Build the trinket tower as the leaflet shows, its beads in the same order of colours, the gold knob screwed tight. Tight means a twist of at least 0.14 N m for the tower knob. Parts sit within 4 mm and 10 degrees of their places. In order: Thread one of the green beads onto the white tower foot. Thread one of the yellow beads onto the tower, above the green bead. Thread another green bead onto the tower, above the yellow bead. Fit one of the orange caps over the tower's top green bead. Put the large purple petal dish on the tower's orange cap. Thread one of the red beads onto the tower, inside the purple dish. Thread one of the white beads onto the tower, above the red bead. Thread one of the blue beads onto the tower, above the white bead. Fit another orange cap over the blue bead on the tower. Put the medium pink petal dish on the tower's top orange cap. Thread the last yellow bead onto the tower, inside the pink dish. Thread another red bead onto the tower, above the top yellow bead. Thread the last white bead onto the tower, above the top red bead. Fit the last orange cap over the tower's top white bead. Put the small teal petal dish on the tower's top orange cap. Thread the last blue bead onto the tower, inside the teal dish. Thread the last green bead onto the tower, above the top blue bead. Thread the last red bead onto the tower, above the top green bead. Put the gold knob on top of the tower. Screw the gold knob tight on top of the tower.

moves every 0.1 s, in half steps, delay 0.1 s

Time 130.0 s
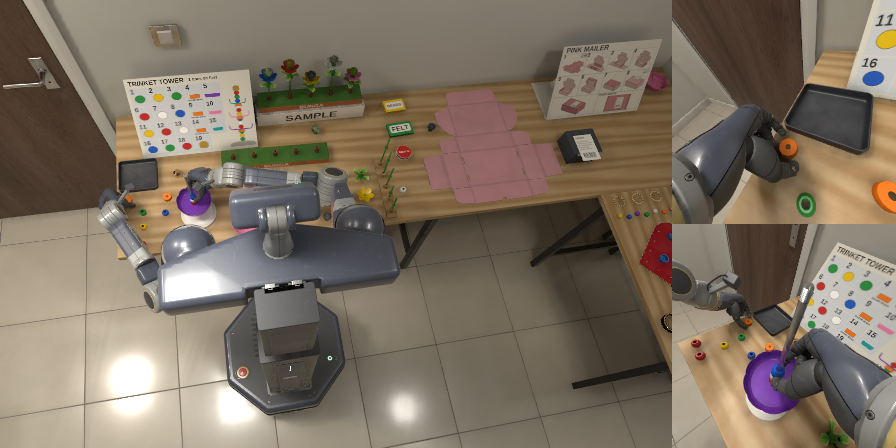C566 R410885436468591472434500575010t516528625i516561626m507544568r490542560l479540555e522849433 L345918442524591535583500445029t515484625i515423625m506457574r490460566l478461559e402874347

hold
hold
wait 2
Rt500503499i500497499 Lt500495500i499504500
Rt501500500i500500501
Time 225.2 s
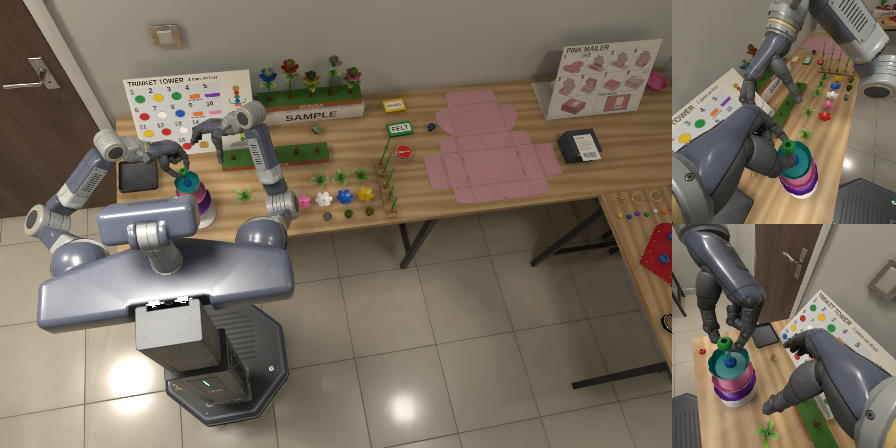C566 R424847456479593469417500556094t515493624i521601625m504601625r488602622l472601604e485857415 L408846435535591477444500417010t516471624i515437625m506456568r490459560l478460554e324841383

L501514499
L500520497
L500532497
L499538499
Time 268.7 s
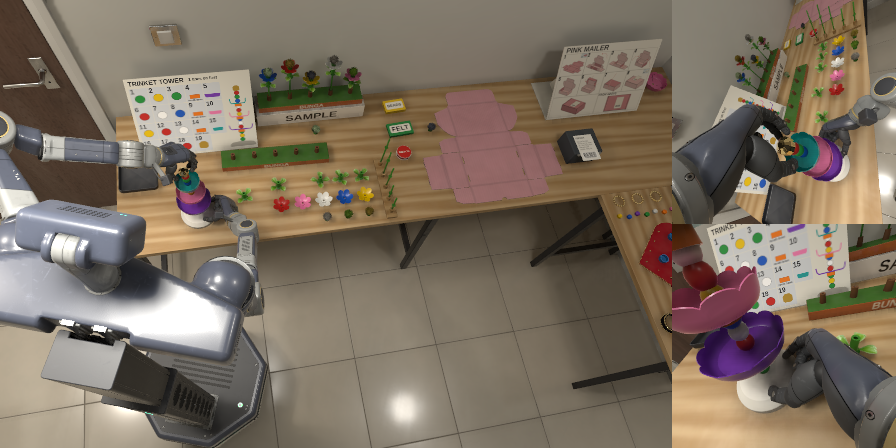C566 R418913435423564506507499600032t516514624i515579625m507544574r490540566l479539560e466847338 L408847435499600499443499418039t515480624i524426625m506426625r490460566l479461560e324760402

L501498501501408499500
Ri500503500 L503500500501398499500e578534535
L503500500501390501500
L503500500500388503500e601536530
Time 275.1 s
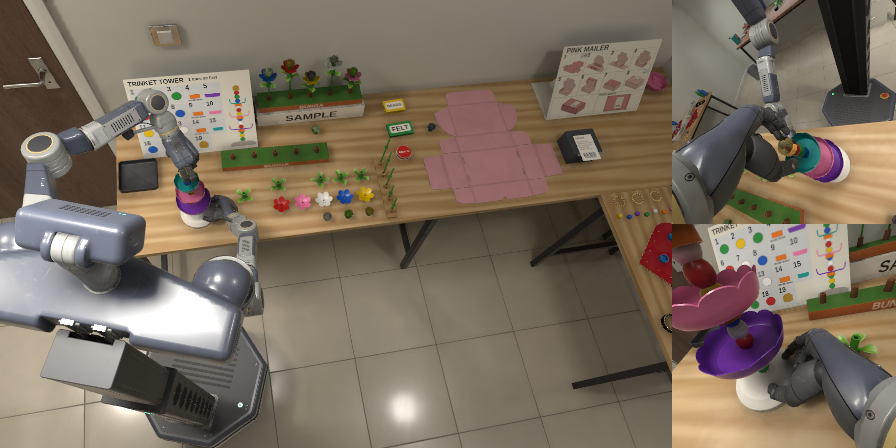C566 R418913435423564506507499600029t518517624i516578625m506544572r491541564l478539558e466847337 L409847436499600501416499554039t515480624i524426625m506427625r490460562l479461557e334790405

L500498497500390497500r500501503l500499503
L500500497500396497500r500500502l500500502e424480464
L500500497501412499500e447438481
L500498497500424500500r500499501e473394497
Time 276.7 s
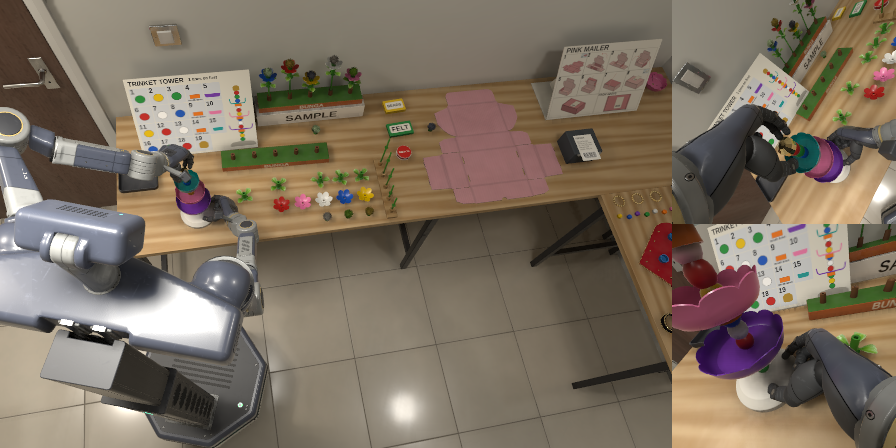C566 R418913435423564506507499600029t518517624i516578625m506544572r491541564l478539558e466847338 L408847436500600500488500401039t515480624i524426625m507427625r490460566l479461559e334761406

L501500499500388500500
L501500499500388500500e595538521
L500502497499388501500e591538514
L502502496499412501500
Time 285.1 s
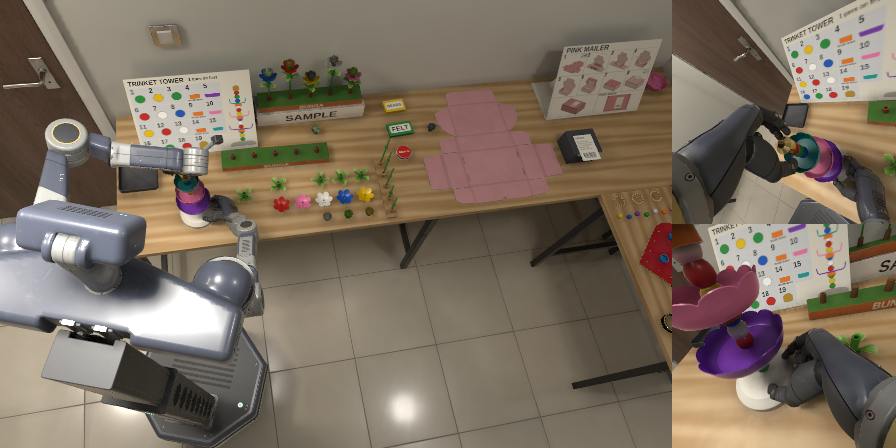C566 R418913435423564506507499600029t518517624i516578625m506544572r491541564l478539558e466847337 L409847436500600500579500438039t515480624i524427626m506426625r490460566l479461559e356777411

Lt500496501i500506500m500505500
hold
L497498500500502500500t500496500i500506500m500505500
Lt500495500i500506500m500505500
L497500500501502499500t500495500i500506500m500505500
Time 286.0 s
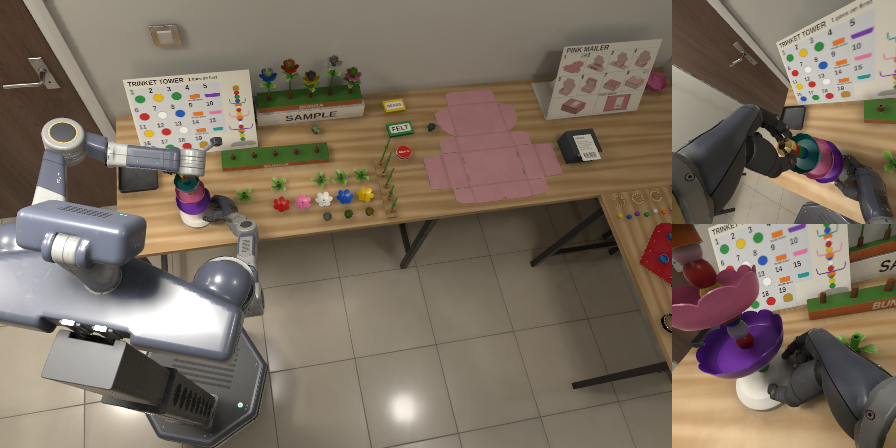C566 R418913435423564506507499600029t518516624i516578625m506544572r491541564l478539558e466847337 L408847436500600500565500424023t516473624i524435626m506434625r490460565l479461559e351775411

L499498499500604500500t504463483i497521492m499519491r500500497e417460486
L499498499500608500500r500500497l501500497e409460478
L499498499500608500500i497520492m500517492r500500497
L499498499500606500500t502464484r500500497l501499498e411470465
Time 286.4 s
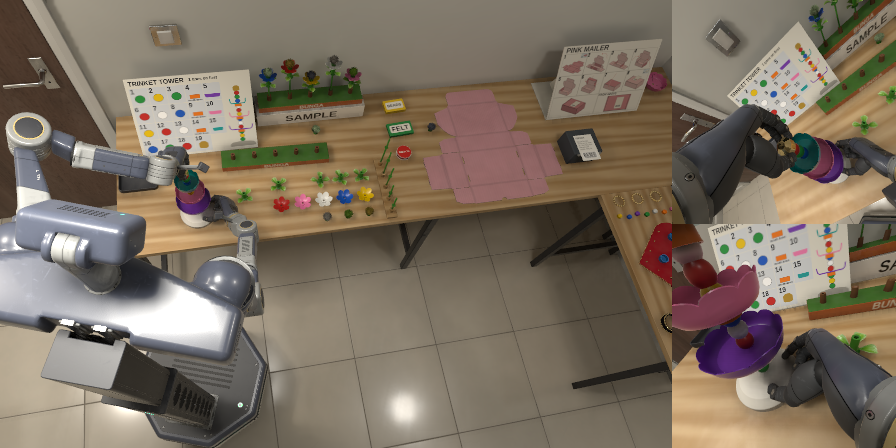C566 R418913435423564506507499600029t518517624i516578625m506544572r491541564l478539558e466847337 L408848436499600500491500400019t517471624i524437625m505436625r490460561l479461556e333768406

L497498500499598499500r500500497l500500498
L497498500499588499500e455454471
L499498499499572499500r500499497l500500498e489440483
L499498501500554500500e512442492
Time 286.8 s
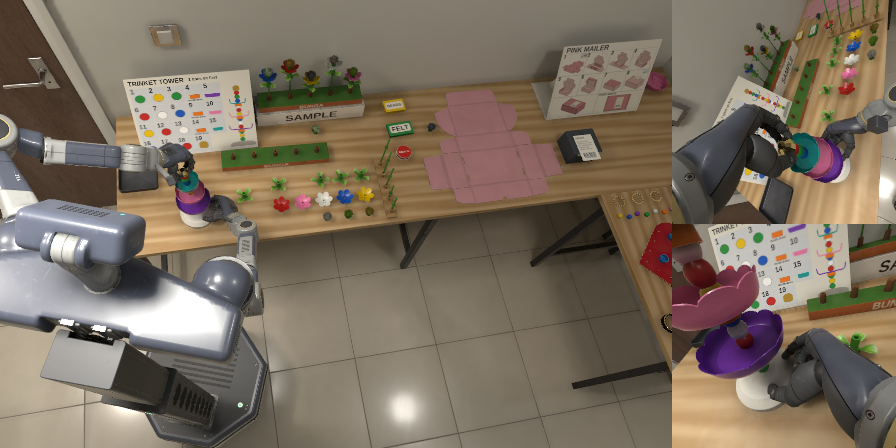C566 R418913435423564506507499600030t518516624i516578625m506544572r491541564l478539558e466847337 L408848435499600500431499427019t517471624i524436625m505436625r490460558l479460553e323758401

L499498501500542500500
L499498501500538500500t501465484r499499499l500499499e492504497
L500498503500538500500e466552496
L500498503499542499500e452596492
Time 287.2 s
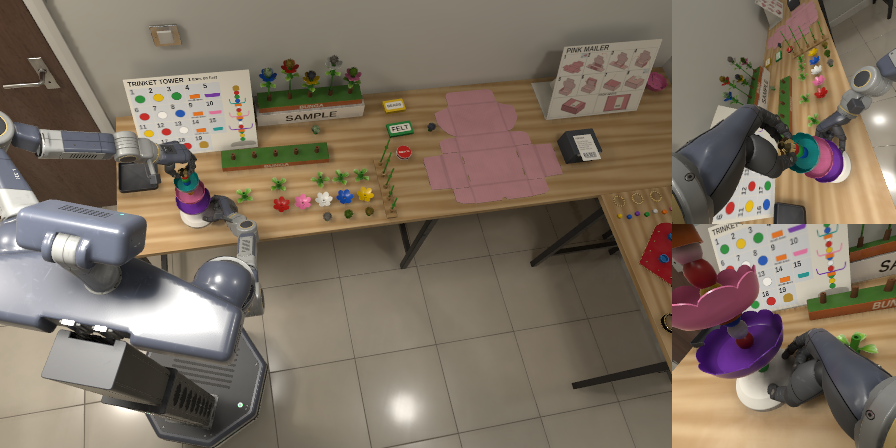C566 R418913435423564506507499600029t518517624i516578625m506544572r491541564l478539558e466847337 L408848435499600501412499452019t517471624i524437625m505436625r490459557l478459552e321758400

L500498503499550499500r500498499l500499499e458622490
L500498503500560500500e482626492
L500498503499566501500e504612496
L501498501497578500500
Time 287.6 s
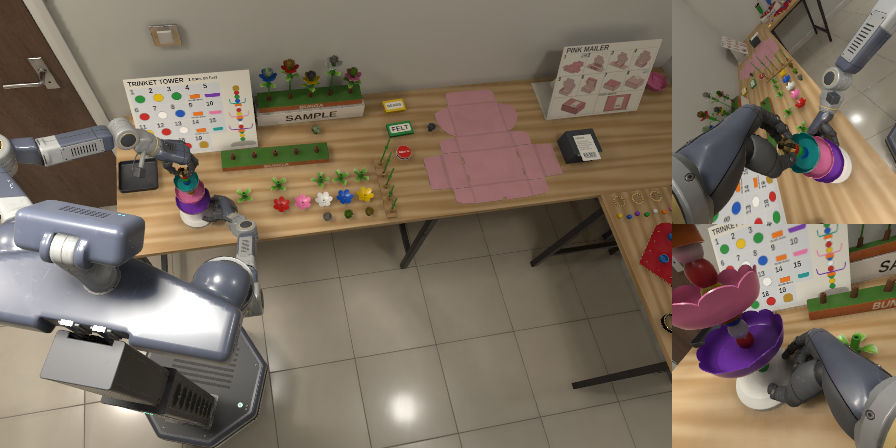C566 R417913435423564506507499600029t518517624i516578625m506544572r491541564l478539558e466847337 L408848436499600501400500493019t517471624i524437625m505436625r490457556l478458551e316783398

L501498501497592500500
L503498500499584501500t500465484
L503498500499566501500
L501498499499556501500e560496527
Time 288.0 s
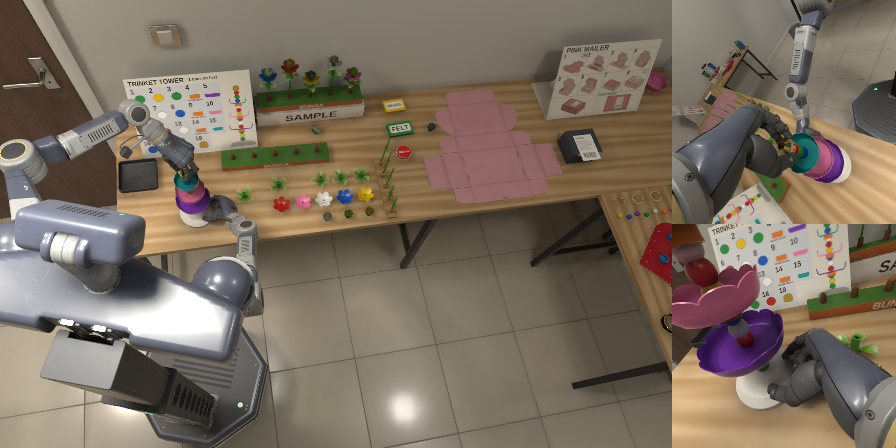C566 R418913435423564506507499600030t518517624i516578625m506544572r491541564l478539558e466847337 L408848436500600501413500550019t516471624i524437625m505436625r490457556l478458551e329789403

L501498499499552501500
L501498499499534501500
hold
L503496497
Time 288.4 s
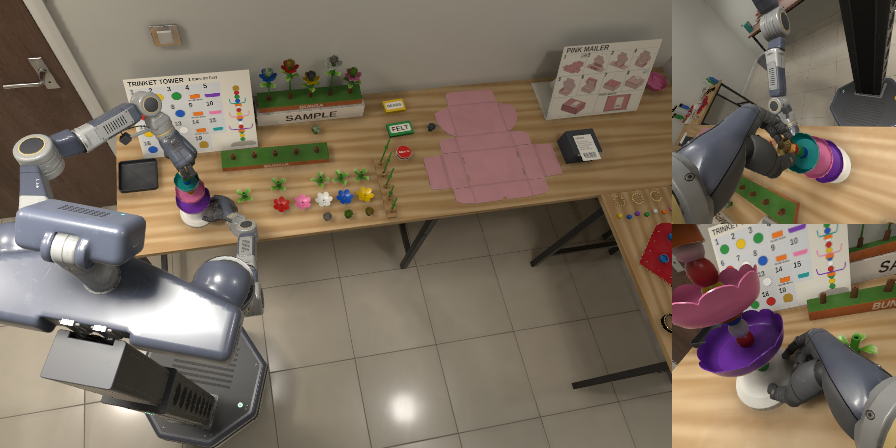C566 R418913435423564506507499600030t518517624i516579625m506544572r491541564l478539558e466847337 L408848436500600500428500570019t516471624i524437625m505436625r490457556l478458551e336789406

hold
L501498499500502500500
L501498499500516500500
L503498497500530500500e536488513
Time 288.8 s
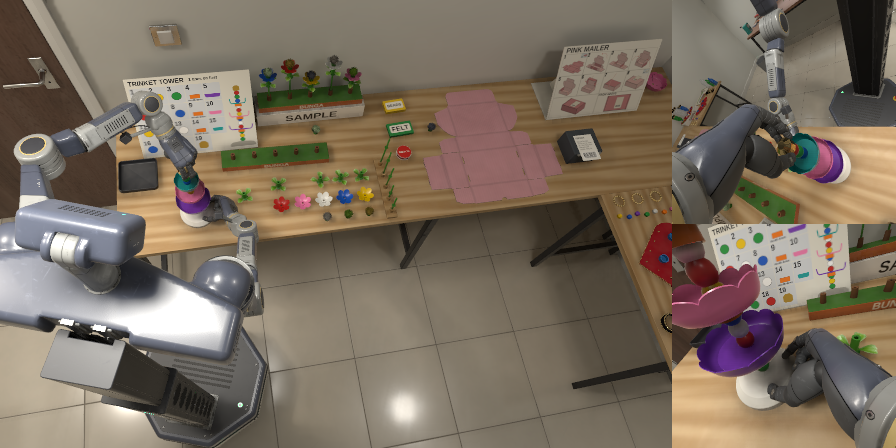C566 R418913435423564506507499600030t518517624i516579625m506544572r491541564l478539558e466847337 L408848436500600500432500573019t516471624i524437625m505436625r490457556l478458551e337789407

L503496497500526500500t500465484
hold
hold
L500498497
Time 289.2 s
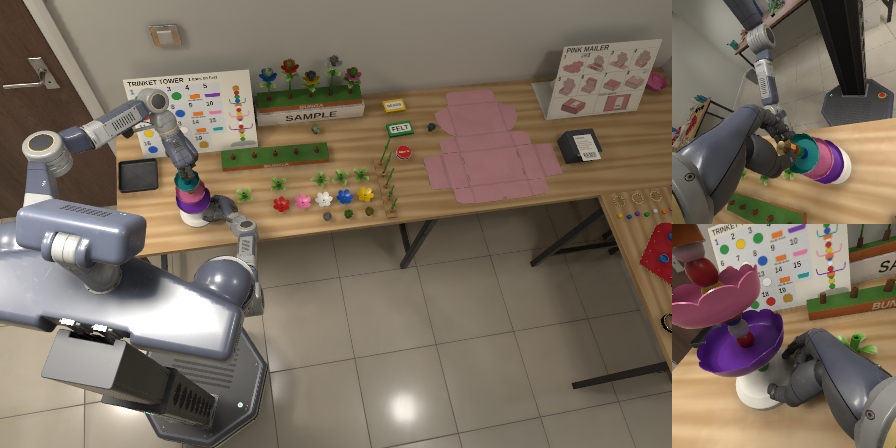C566 R418913435423564506507499600030t518516624i516578625m506544572r491541564l478539558e466847337 L408848436500600500440500580019t516471624i524437625m505436625r490457556l478458551e341787408

L500498497501504501500
L501498499501536501500
L501498499500568500500
L504496499500554500500
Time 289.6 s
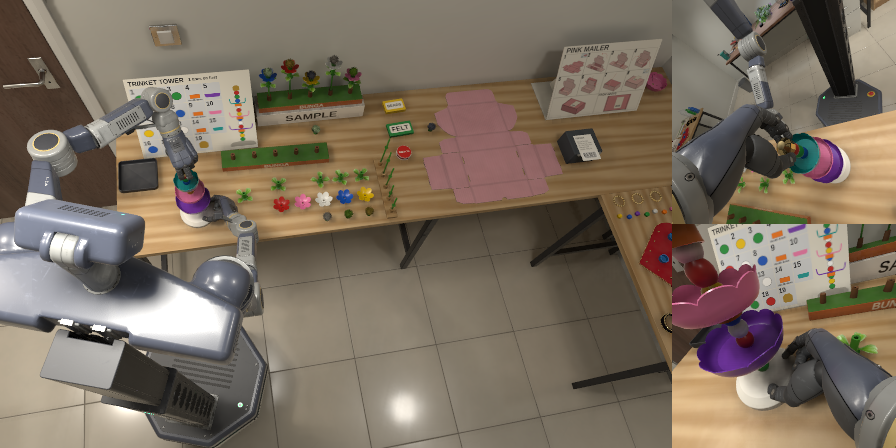C566 R418913435424564507507499600030t518516624i516578625m506544572r491541564l478539558e466847337 L408848436501600500462500592019t516471624i524437625m504436625r490457556l478458551e349787409

L503496497499524501500t498465484
hold
hold
L500498497503540500500e545486505
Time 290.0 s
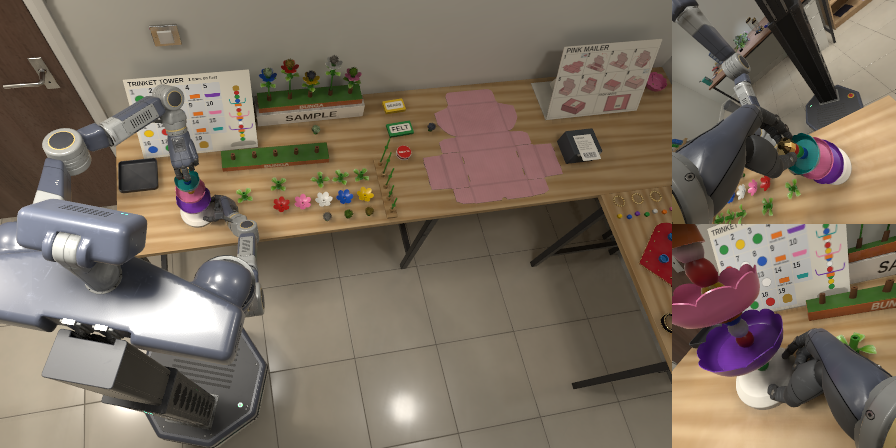C566 R418913435423564507507498600030t517516624i516578625m506544572r491541564l478539558e466847337 L408848436500600499471501596019t517471624i524437625m504436625r490457556l478458551e352786410

L502498496503572500500t496465484
L504496496500556500500
Rt498501500i499498500
Rt500499500i499500500 Lt494464483i498518493
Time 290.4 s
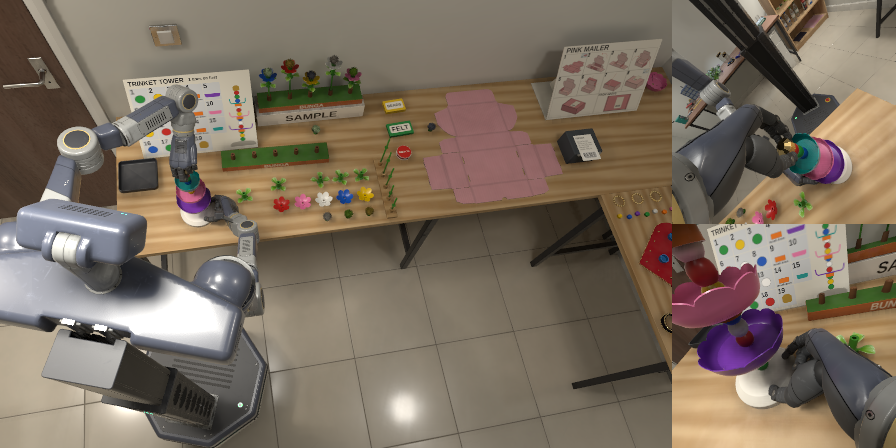C566 R418913435423564507507498600030t515516624i516578625m506544572r491541564l478539558e466847337 L409848436500600500505500600018t518471624i523438625m504436624r490457556l478458551e362784410

Ri499501500m500500502r500499502l501500501
hold
Rt500499500i498502501 Lt493465484
Lt497468486i496515494m501516493
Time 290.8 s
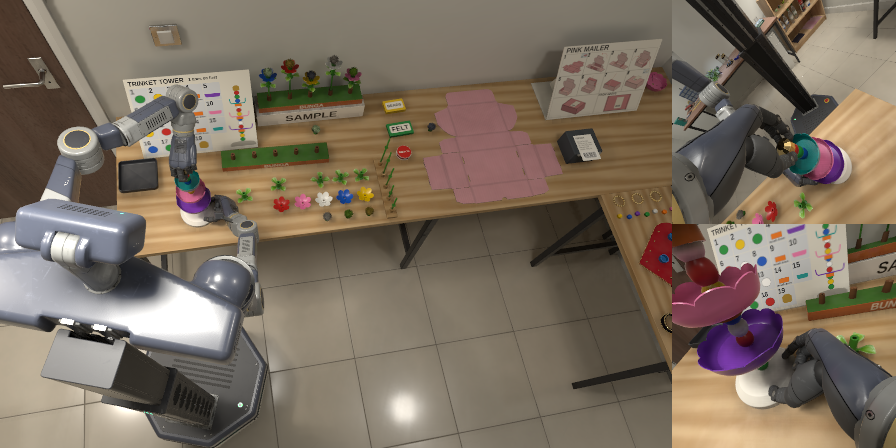C566 R418913435424564507508498600031t515515624i516578625m506544574r491540566l479539559e466847337 L408848436500600500505500600018t518471624i525439625m504436625r490457556l478458551e362784410

Lt496485495i498507498m501507497
Ri498503500 Lt500501500i500499500m500499500
L500498497501500501500t500502500i501498500m499498500
Lt499502500i501497500m499497500
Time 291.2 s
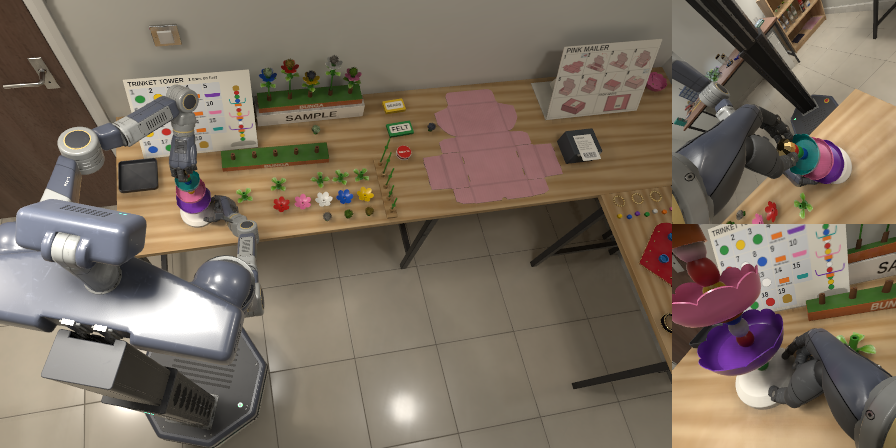C566 R418913435424564507507498600032t515514624i516578625m506544574r491540566l479539559e466847337 L408848436500600500505500600022t520473624i525437625m504435625r490457556l478458551e362784410

Ri497503500 Lt499502500i500497500m500496500
L499500499500498500500t497508500i500490500m501491500r500501502l500501501
R502500493i497503500 Lt496510500i500487500m501492501r500502506l501502505
R507486493 L497500500500498500500t497507500i499490500m501494500r500501504l500501504
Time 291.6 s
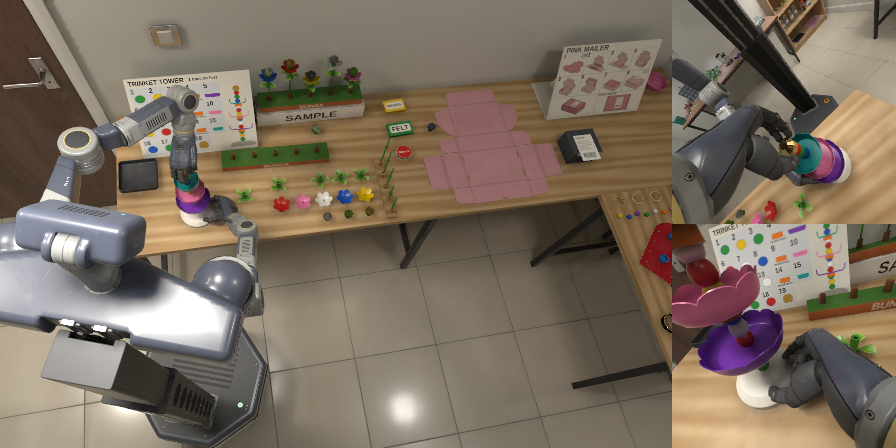C566 R418913434424564506507498600033t515514624i515580625m506544574r491540566l479539559e466847337 L408848436500600500504500600039t517481624i526427625m505427625r490458558l478460553e361784410

R524472497i498502500 L499484499t498502500i498496500m501497500r500503504l500501503
R541462495i501499500 L499464496i499500500r500502504l501502503
R560460491i502498500 L502446490
R574458492 L504438483i500501500m501500500l501501502e489470502
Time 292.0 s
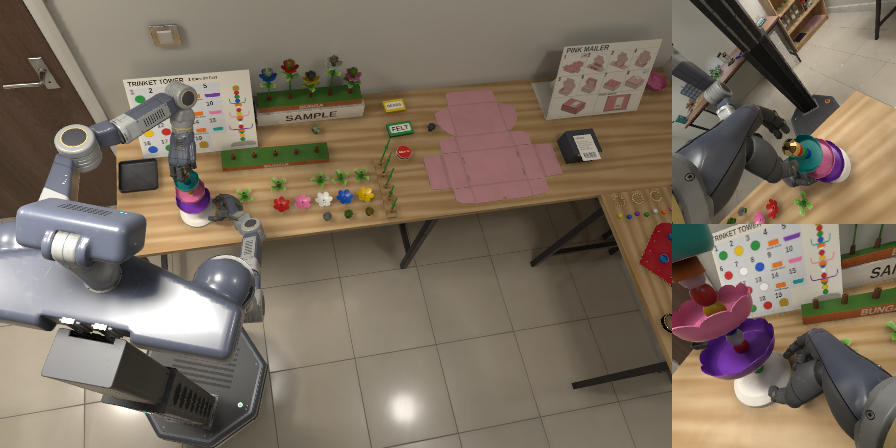C566 R426906434424564506507500600033t515514624i514580625m506544574r491540566l479539559e467848332 L408841436500600500503500600044t515483624i524423625m506424625r490461564l479462557e360781411

R575450493 L506440468r500500502l500500501e481468503
R565436494 L507446448l500499501e469474501
R554428494 L511454433r500499501e466470501
R547424495e502502496 L513464420r500499501l500499501e469470499
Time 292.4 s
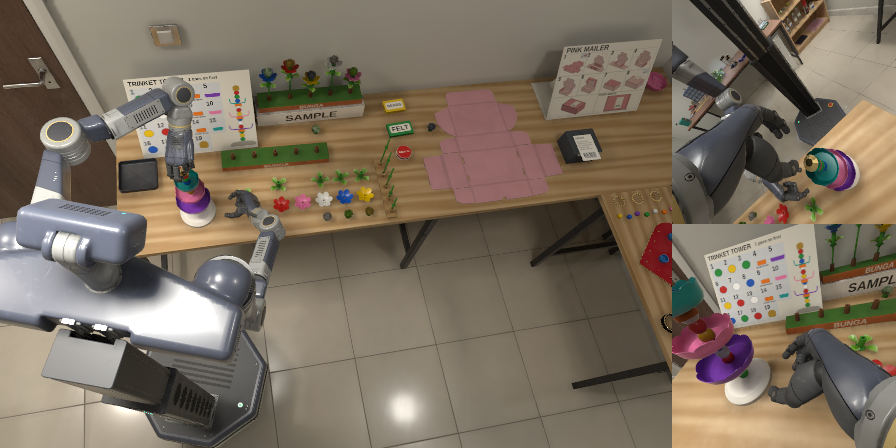C566 R441894432424564506507500600033t515514624i515580625m506544574r491540566l479539559e467849328 L410829426500600501503499600044t515483624i524424625m507424625r490460566l479461559e353774411

R538432497 L512474427e479480498
R529450496e504500504 L509482445e486492499
R516472496 L507490469
R506490500 L502496487
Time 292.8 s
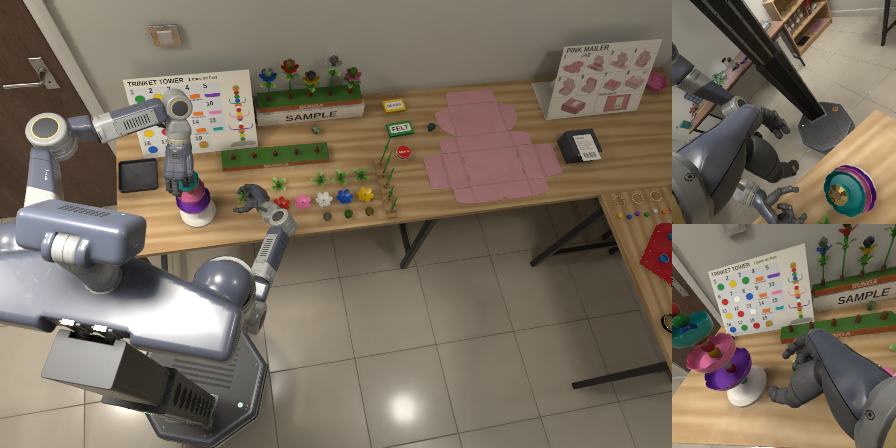C566 R448883432424565506507500600033t515514624i515580625m506544574r491540566l479539559e467849328 L413825414500600501503499600044t515483624i524424625m507424625r490460566l478461559e349771411

hold
hold
hold
L499500496
hold
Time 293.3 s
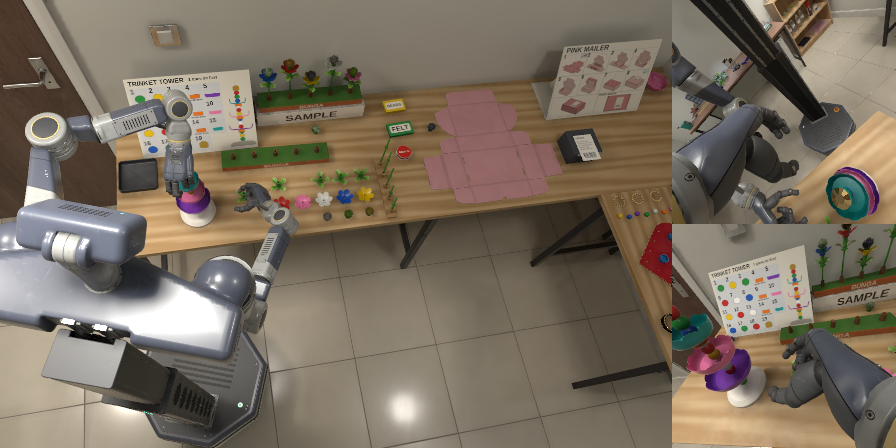C566 R448883432424564505507500600033t515514624i515580625m506544574r491540566l479539559e467849328 L413825414500600500503500600044t515483624i524424625m507424625r490460566l478461559e349771411

R497498497
hold
hold
hold
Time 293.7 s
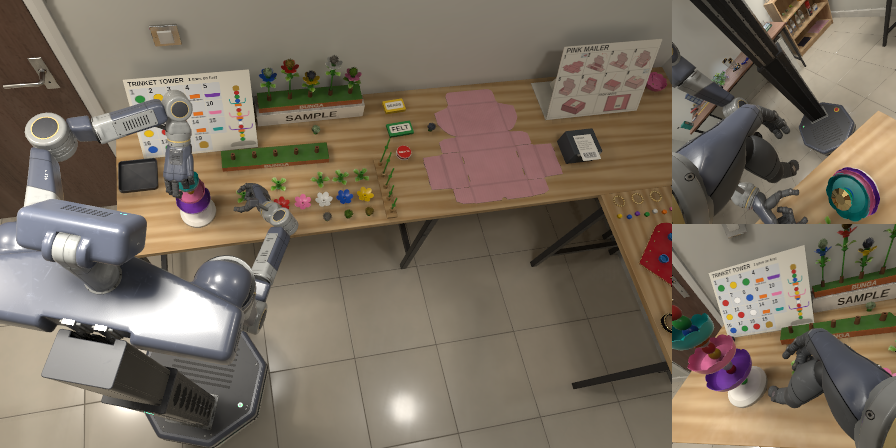C566 R447882432424564505507500600033t515514624i515580625m506544574r491540566l479539559e467849328 L413825414500600500503500600044t515483624i524424625m507424625r490460566l478461559e349771411

hold
hold
hold
hold
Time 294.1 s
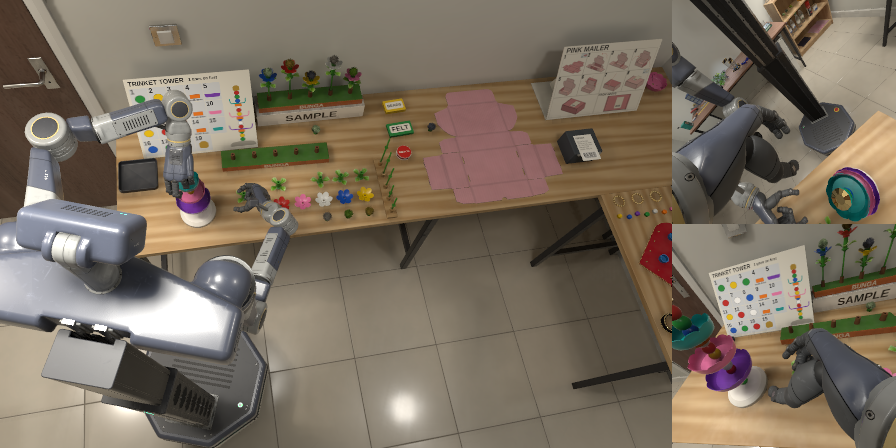C566 R447882432424564505507500600033t515514624i515580625m506544574r491540566l479539559e467849328 L413825414500600500503500600044t515483624i524424625m507424625r490460566l478461559e349771411

hold
hold
hold
hold
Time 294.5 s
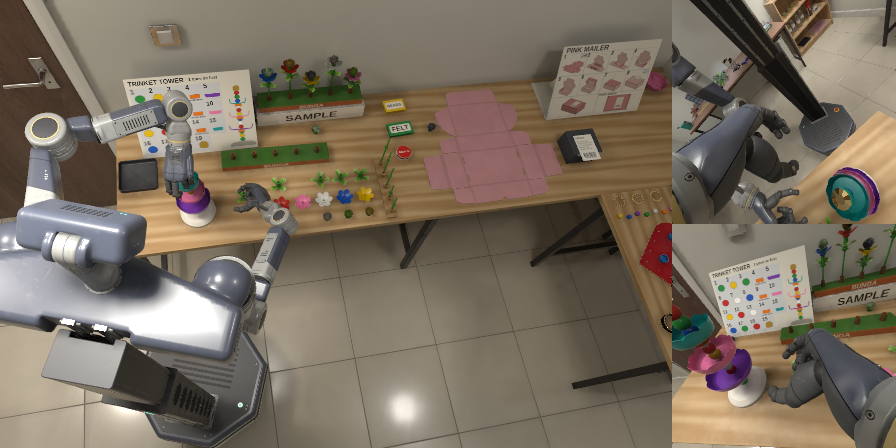C566 R447882432424564505507500600033t515514624i515580625m506544574r491540566l479539559e467849328 L413825414500600500503500600044t515483624i524424625m507424625r490460566l478461559e349771411

done
